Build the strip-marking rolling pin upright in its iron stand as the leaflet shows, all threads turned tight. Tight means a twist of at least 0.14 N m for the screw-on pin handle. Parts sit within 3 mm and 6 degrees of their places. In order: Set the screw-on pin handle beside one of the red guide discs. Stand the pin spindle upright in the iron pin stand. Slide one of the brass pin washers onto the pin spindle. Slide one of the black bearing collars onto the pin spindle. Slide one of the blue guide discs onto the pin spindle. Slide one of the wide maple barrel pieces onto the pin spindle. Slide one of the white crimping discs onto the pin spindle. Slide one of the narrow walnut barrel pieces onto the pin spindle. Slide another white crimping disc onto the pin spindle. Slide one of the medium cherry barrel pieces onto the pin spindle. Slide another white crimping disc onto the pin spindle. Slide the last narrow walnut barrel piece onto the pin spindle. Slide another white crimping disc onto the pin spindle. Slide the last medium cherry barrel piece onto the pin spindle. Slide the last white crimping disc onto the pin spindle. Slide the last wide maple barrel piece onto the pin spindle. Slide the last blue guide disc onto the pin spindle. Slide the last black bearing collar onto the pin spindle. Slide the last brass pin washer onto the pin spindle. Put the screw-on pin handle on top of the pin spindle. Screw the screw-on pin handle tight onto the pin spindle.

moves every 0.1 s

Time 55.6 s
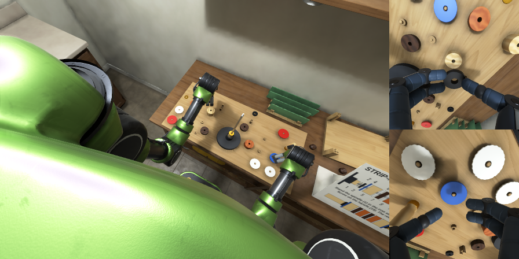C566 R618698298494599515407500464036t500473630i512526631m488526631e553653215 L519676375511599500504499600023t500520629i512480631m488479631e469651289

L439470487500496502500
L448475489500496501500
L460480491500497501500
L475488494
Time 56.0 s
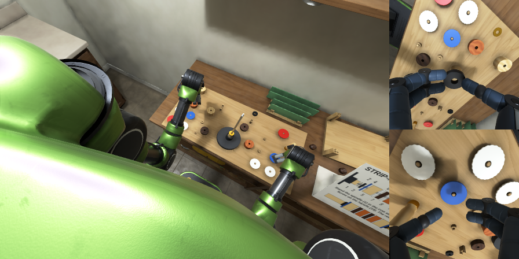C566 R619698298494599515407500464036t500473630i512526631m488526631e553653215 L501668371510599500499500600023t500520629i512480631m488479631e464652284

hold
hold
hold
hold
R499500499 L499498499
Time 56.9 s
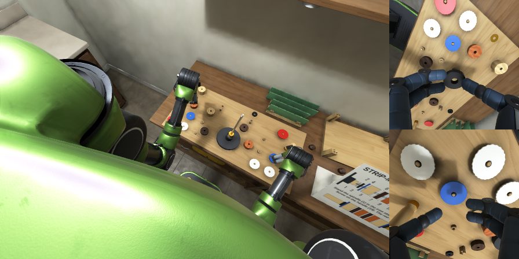C566 R618701298494599515407500464036t500473630i512526631m488526631e553653215 L498666371509600500499500600023t500520629i512480631m488479631e463652283

R500499499e500479499 L500479499e500479500
Re500481500 L499481499e500481500
Re500485500 L499485499e500485500
hold
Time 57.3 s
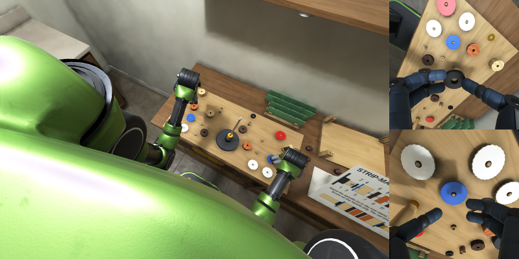C566 R618707298494599515407500464036t500473630i512526631m488526631e553653215 L498666371509600500499500600023t500520629i512480631m488479631e463652283

hold
hold
hold
L506490494500501500500
L514481488500502500500
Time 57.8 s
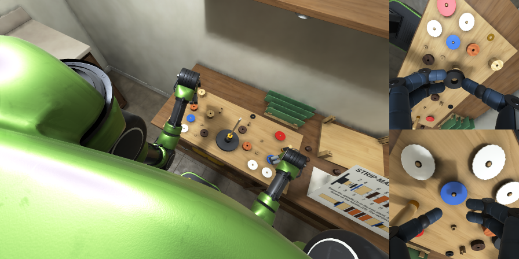C566 R618708298494599515407500464036t500473630i512526631m488526631e553653215 L498666370509600500499500600023t500520629i512480631m488479631e463652283

L528473477500505500500
L539470468500507500500
L547468462500508500500
L550467459500508500500
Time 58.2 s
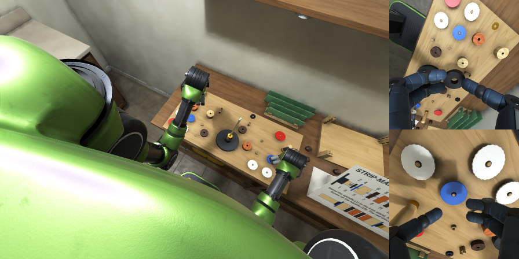C566 R618708298494599515407500464036t500473630i512526631m488526631e553653215 L509657362509600500505499600023t500520629i512480631m488479631e467652285

L551467458500509500500
L552467458499509500500
R499499499 L551468458499509500500
L552469458499509500500
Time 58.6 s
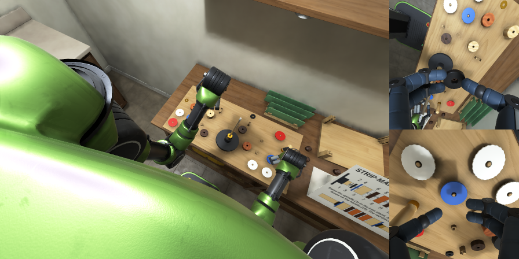C566 R618708298494599515407500464036t500473630i512526631m488526631e553653215 L526646349508600499515499599023t500520629i512480631m488479631e475650288

L553472457499508500500
L553476456499507500500
L551486458
L546496462
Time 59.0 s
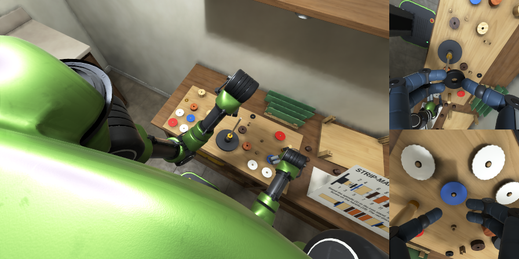C566 R618708298494599515407500464036t500473630i512526631m488526631e552653215 L542639337508600498523500597023t500520629i512480631m488479631e487647289

L532508472
L518516483
L506515493
hold
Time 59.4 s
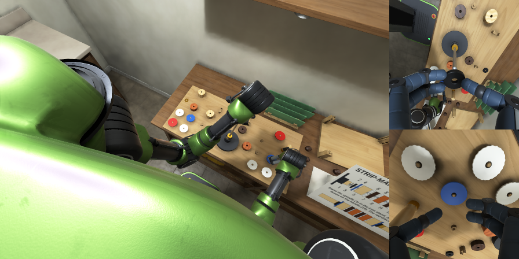C566 R618708298494599515407500464036t500473630i512526631m488526631e552653215 L552642329508600498523500597023t500520629i512480631m488479631e488647286

hold
hold
L499500499
hold
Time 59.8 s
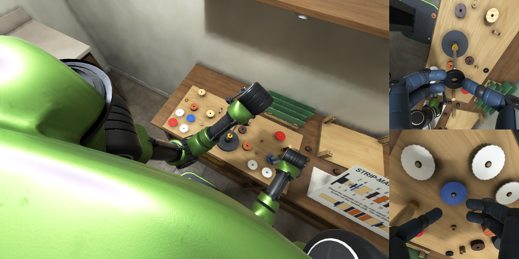C566 R618708298494599515407500464036t500473630i512526631m488526631e552653215 L553643329508600498524500597023t500520629i512480631m488479631e488647286

hold
hold
Rt500494506i500506506m500506506
Rt500479514i500520514m500520514
Rt500463516i500537516m500537516
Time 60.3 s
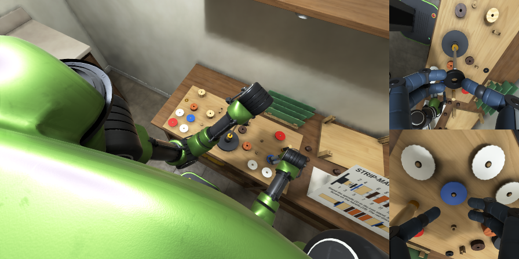C566 R618708298494599515407500464043t500470633i512529634m488529635e552653215 L553643329508600498524500597023t500520629i512480631m488479631e488647286

Rt500463510i500540509m500540509
hold
Rt500486499i500513499m500513499
hold
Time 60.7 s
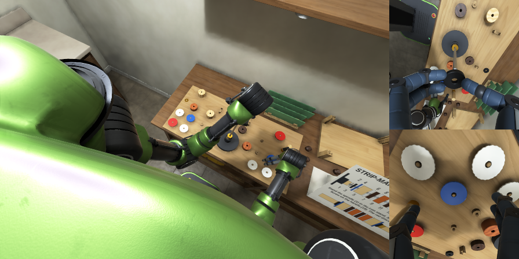C566 R618708298494599515407500464126t500428646i512573647m488573647e552653215 L553643329508600498524500597023t500520629i512480631m488479631e488647286

hold
R499501500t500504500i500496500m500496500 L499500500501500499500
R499504500t500512500i500488500m500488500 L498500500501500498500
R500506500500500499500 L498500499501500497500
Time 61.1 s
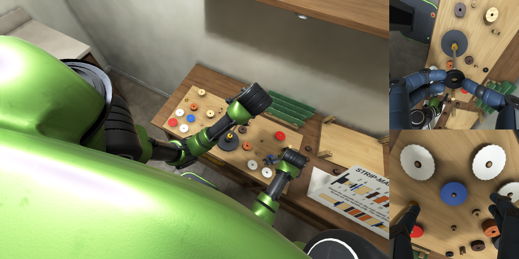C566 R618709298494599515407500464115t500433646i512566647m488566647e552653215 L553643329509600498524499597023t500520629i512480631m488479631e488647285

R500507499t500510499i500490499m500490499 L498500499501500497500
R499508499t500510499i500490499m500490499 L498500499501500497500
R499508499t500511500i500489500m500489500 L498500500501500497500
R499508499t500512500i500488500m500488500 L498500500501500497500
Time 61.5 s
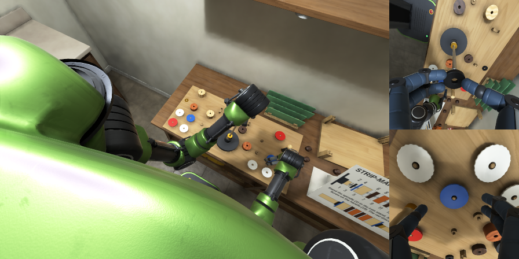C566 R618712298495599515407500464090t500446646i512553647m488553647e552653215 L553643329512599499524498597023t500520629i512480631m488479631e486648285

R500507500t500512500i500488500m500488500 L498501500501500497500
R500505500t500502500i500498500m500498500 L498501500501500497500
R499505500t500506500i500495500m500496500 L498501500501500497500
R499507499t500501500i500499500m500499500 L498501499501500497500
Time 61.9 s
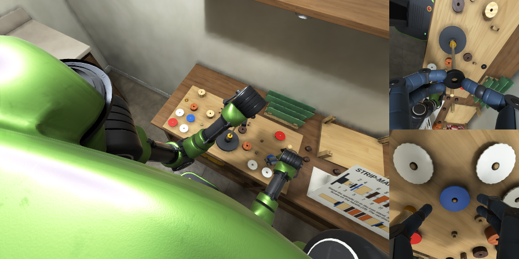C566 R619714298495599515407500464075t500454646i512546647m488546647e552653215 L552644329516599500523496597023t500520629i512480631m488479631e484649284

R499512499t500505500i500496500m500496500 L498501499501500497500
R499513499t500502500i500497500 L498502499
R499513499t500503500 L498504500501500498500
R499509500t500506500i500495500m500495500 L498507500
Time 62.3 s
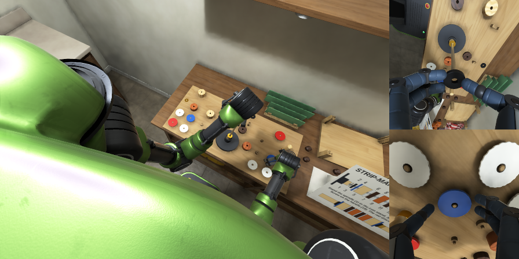C566 R619718298495599515407500464069t500457646i512543647m488543647e553653215 L552645329518598501523495597023t500520629i512480631m488479631e482650283

Rt500505500i500495500m500495500 L499510500
Rt500505500i500495500m500495500 L499512499
R499500499t500505500i500495500m500495500 L499515499499500499500
Rt500505500i500495500m500495500 L498519499498501497500
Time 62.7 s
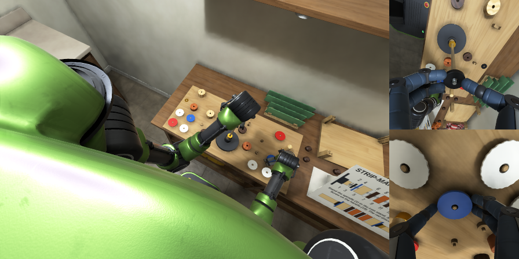C566 R619719298495599515407500464056t500464646i512537647m488537647e553653215 L552649329519598501523494597023t500520629i512480631m488479631e479650282

Rt500505500i500495500m500495500 L498523500496501494500
Rt500500499i500495500m500499500 L498526500495501492500
Rt500502500i500499500m500499500 L498529500494501491500
Rt500506499i500497500m500496500 L498533500495500491500
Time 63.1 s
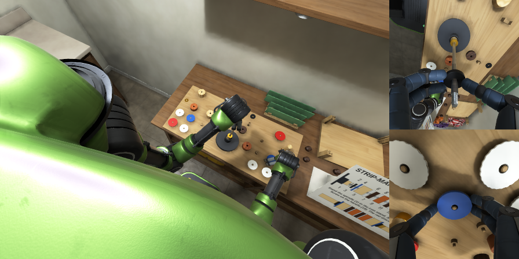C566 R619719298495599515407500464055t500464646i512535647m488536647e553653215 L552658329527596496524498597023t500520628i512480631m488479631e472652279

R500498500t500510498i500495499m500494499 L499538500496500493500
R499487500t500510498i500494499m500493499 L499546500497500495500
R497473501t500510498i500493499m500492499 L499552499
R489457505500498500500 L499556499
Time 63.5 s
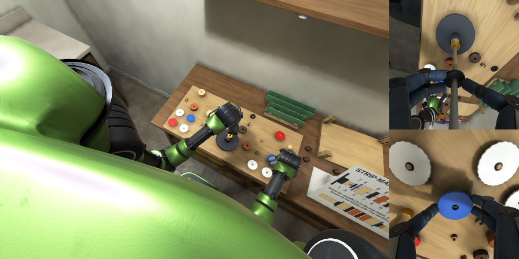C566 R618714298495599515407500464052t500466645i512535647m488536647e553653215 L552673329532595492524500597023t500520628i512480631m488479631e464653275

R479446509500496500500 L499557499
R470440514500494500500 L499557500
R464439517500492500500 L498557500
R462440518499492500500 L499550500
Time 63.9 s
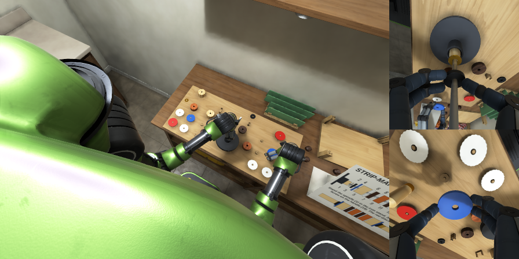C566 R609696303494599515409501458052t500466645i512535647m488536647e552653214 L552691330532594492524500597023t500520628i512480631m488479631e459653272

R462440518499491501500 L499541499t500496499i500503499m500504498
R462440518500492501500 L499526499t500499500i500501500m500501500
R461440519500492501500 L499514499t500501500i500499500m500499500
R461441518500492501500 Lt500502500i500498500m500497500
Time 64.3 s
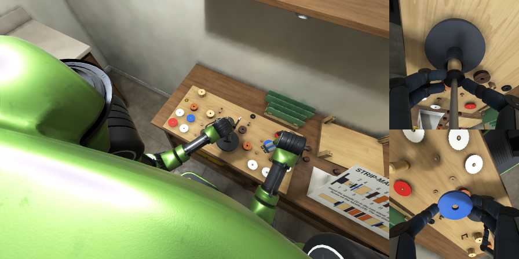C566 R598679308493599514413501451052t500466645i512535647m488536647e554653217 L552700329532594492524500597023t500520629i512480631m488479631e457653271

R461440519500491501500 L498501500t500504500i500496500m500496500
R461440518500491501500 L489498502t500508500i500491500m500492500
R460440518500491500500 L477497507t500508501m500494500
R459442519500492500500 L463496516500499500500
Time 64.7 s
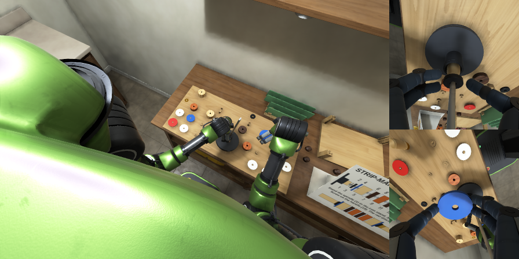C566 R584657315492599513419501442052t500466645i512535647m488536647e557653228 L548700331532594492524500597039t500528629i512472631m488472631e455653270

R457444520500492500500 L454495526500498500500
R452450522500493501500 L457494540500496500500
R448458525500494501500 L465493551500495500500
R443472527 L474493559501493501500
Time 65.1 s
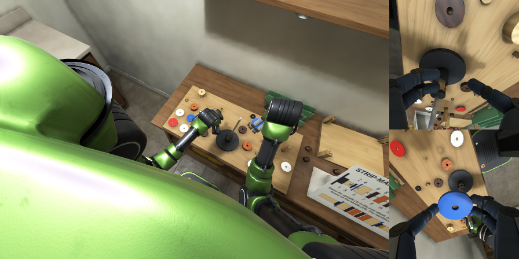C566 R569641322491599512424501436052t500466645i512535647m488536647e557650243 L535698344533594493520500598042t500530630i512471631m488471631e454653267

R443485528 L479493563501493501500
R453499522 L481493564501492501500
R467508514 L481493563500492500500
R482509506 L483497559500493500500
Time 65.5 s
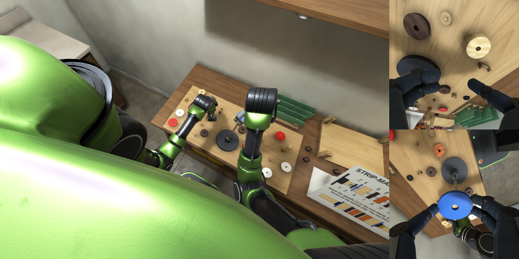C566 R554641328490599512424500435052t500466645i512535647m488536647e552647250 L529696364533594496512500599042t500530630i512471631m488471631e461653275

L485504551501494500500
L490513535
L494520518
L498517506
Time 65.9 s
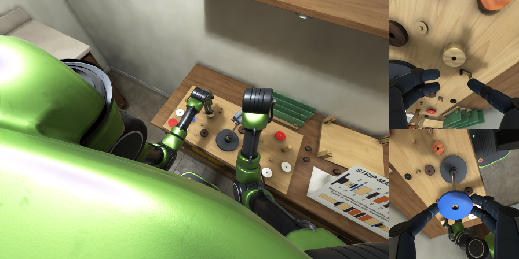C566 R553642329490599512424500435052t500466645i512535647m488536647e551647250 L525701375533594497508500600042t500530630i512471631m488471631e465652283

hold
hold
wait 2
R500500499
L500499499500499500500
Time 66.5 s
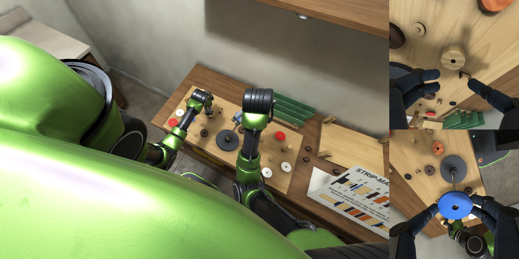C566 R553642329490599512424500435052t500466645i512535647m488536647e551648250 L525702376533594498508500600042t500530630i512471631m488471631e465652283

Lt500503502i500498502m500498502
Lt500513511i500489510m500489510
Lt500528516i500473516m500472516
Lt500537513i500467513m500466513
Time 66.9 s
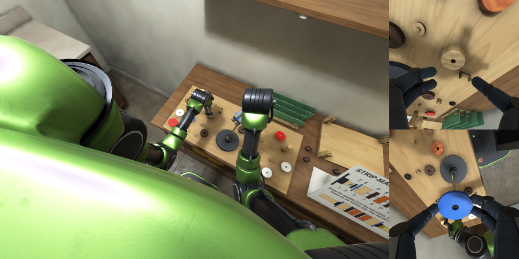C566 R553642329490599512424500435052t500466645i512535647m488536647e551648250 L525702376533594498507500600067t500543640i512459641m488459641e465652283

Lt500531505i500472506m500471506
Lt500518500m500485501
Lt500508499i500489499m500490499
hold
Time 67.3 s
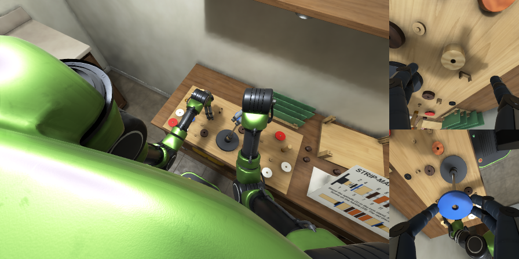C566 R553642329490599512424500435052t500466645i512535647m488536647e551648250 L525702376533594498507500600126t500574645i512430647m488429647e465652283

Rt500508499i500492499m500491498
R501501499 L500501499t500490500i500511500m500510500
R502503499 L500504499t500487500i500513500m500513500
R502506498 L500506498t500488500i500512500m500511500
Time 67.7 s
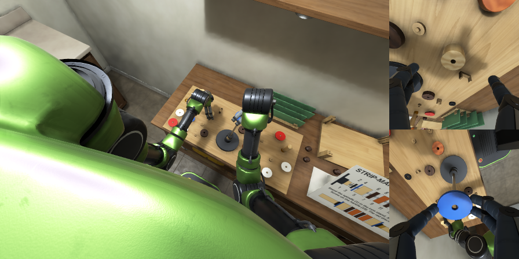C566 R553642329490599512424500435052t500466645i512535647m488535646e552648250 L525703376533594498507500600114t500567646i512435647m488435647e465652283

R501507498 L500508498500500501500t500489500i500511500m500511500
R500509498 L499510498t500488500i500512500m500511500
R500511499 L499510498t500488500i500512500m500511500
R500515499501499501500 L499510498t500489500i500512500m500511500
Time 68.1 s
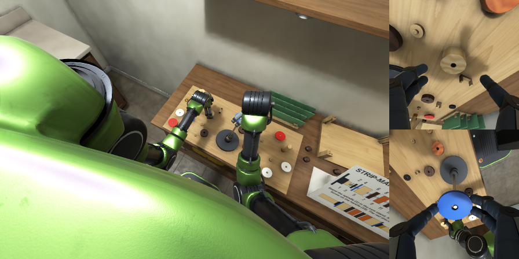C566 R553645329490599512424500435052t500466645i512535647m488535646e552648248 L525706375532595498507500600087t500553646i512449647m488448647e465652283

R500519498502500502500 L500509498t500489500i500512500m500511500
R501522498505500504500 L500508498t500499500i500501500m500501500
R501525497507500506500 L500506498t500495500i500503500m500503500
R501528497509499507500 L500508498i500503500m500503500
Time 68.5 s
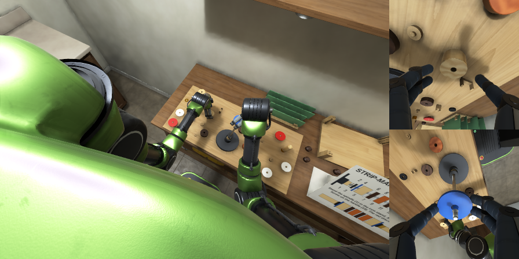C566 R553651329487598514424500435052t500466645i512535647m488535646e553650241 L525709375532595498507500600073t500546646i512456647m488455647e465652283

R501530497509499507500 L500514499i500505500m500505500
R501536497508500506500 L500520499t500497500m500505500
R501544498 L500521499t500497500m500502500
R500552498 L500517499t500493499i500505499m500504499
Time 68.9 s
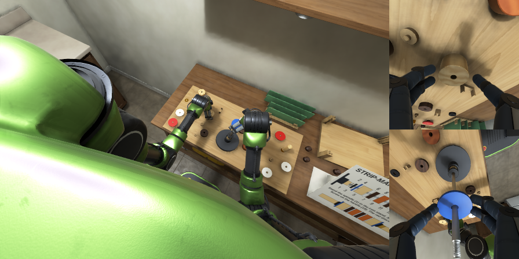C566 R553663329479595524425500434052t500465645i512535647m488535646e554653229 L525714375532595498507500600063t500541646i512461647m488460647e465652283

R500557499 L500510499t500495500i500505500m500505500
R500559498 L500505500t500495500i500505500m500505500
R500559498 Lt500495500i500505500m500505500
R500555498 Lt500495500i500505500m500505500
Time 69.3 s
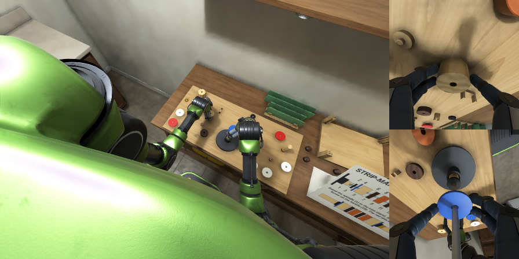C566 R554682329479595524425500434052t500466645i512535647m488535646e555653221 L525717375532595498507500600052t500534646i512466646m488465647e465652284

R500548498 Lt500495500i500505500m500505500
R500535499t500505500i500497500m500496500 Lt500501500i500499500m500505500
R500521499t500499500i500499500m500499500 Lt500498500i500501500m500501500
Rt500499500i500502500m500502500 Lt500494498i500504499m500503499
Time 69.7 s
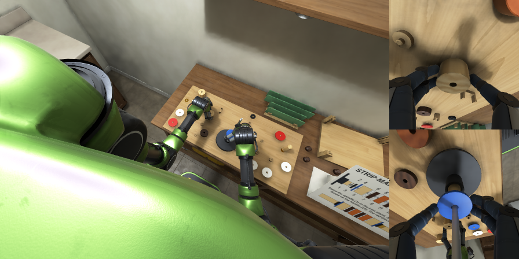C566 R554695329479595524425500434053t500465646i512535647m488535647e555653218 L525717375532595498507500600049t500534646i512467647m488468647e465652284

Rt500497500i500503500m500503500 Lt500490498i500507499m500505499
R504500494t500497500i500504500m500504500 L500492498t500490498i500507499m500506499
R512498485t500493500i500506500m500506500 L500479498i500508499m500507499
R524498473t500495500i500504500m500503500 L502462494500501500500
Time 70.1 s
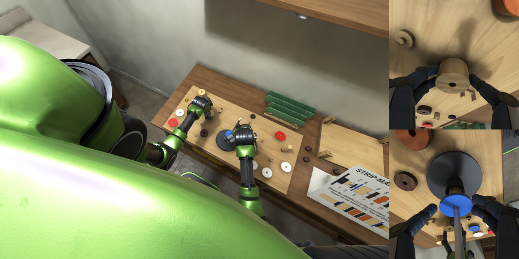C566 R555696327479595524425500434062t500461646i512539647m488540647e555653216 L525715375532595498507500600047t500531645i512467646m488468647e465652283

R536498463499501500500 L506446488
R547500459498503499500 L510435481500502500500
R555502462497505498500 L512431476500502500500
R561505466496507497500 L513430474499503500500
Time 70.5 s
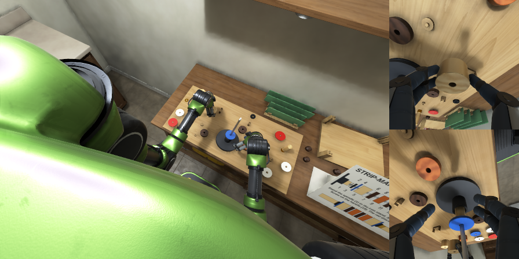C566 R566696318479595523423499436066t500458646i512541647m488541647e553653207 L527700372532595498508500600047t500531645i512467647m488468647e464653281

R563507470495508497500 L514431474
R564508472495509496500 L515431474499503500500
R564508472494509496500 L515431474
R564508472494509496500 L515430473500503500500
